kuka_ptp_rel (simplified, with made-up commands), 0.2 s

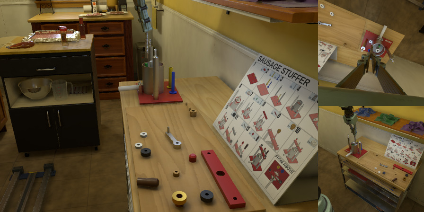R joints -20 25 100 -4 41 10, 798 265 1192, 26 5 -96, -22 97 -1, 8. Torso joints 147. Base. Camera 656 -946 1378, 14 90 -41, 99 -16 -1

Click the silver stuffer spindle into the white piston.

PTP_REL {A1 -1.58, A2 2.20, A3 -4.07, A4 0.09, A5 2.02, A6 0.27}
GRIP(0.0)
